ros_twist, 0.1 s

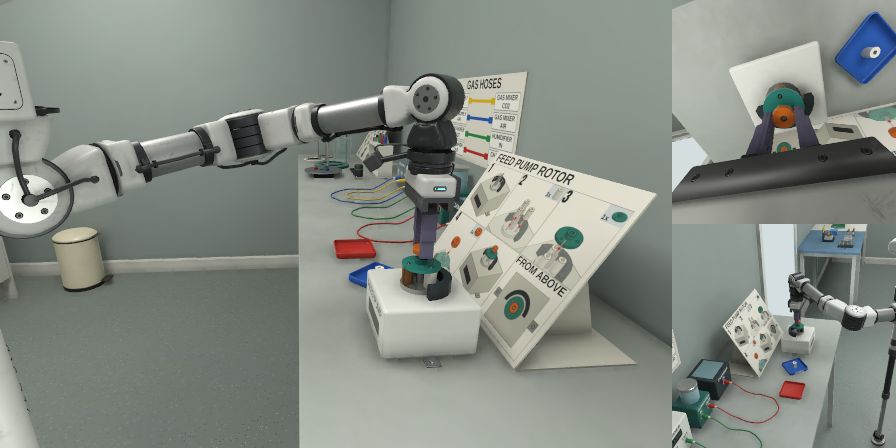R 579 -453 155, 0 1 -100, 85 53 1, 28. Camera 4 -609 382, 83 46 -31, 48 -88 1

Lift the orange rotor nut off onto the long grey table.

twist: {linear: {x: 0.000, y: 0.000, z: 0.000}, angular: {x: 0.00, y: 0.00, z: 1.00}}
gripper: {position: 0.000}
